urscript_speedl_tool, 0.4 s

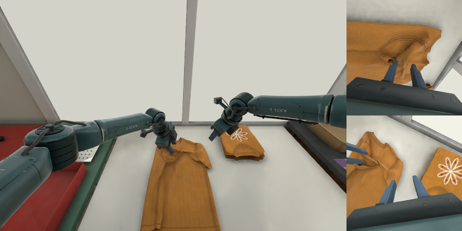R 183 445 488, -19 93 31, 77 -6 64, 45. L -3 518 489, 31 93 20, 22 -27 94, 35. Base. Head 0 35. Camera 1358, 0 57 82, 100 0 0

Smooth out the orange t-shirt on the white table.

speedl(in_tool([0.001, -0.001, 0.000, 0.00, 0.00, 0.00]), a=5) # right
rq_move(152) # right
speedl(in_tool([0.003, -0.001, 0.013, 0.00, 0.00, -0.01]), a=5) # left
rq_move(174) # left
set_base([0.000, 0.000, 0.000])
set_head([0.00, 0.00])
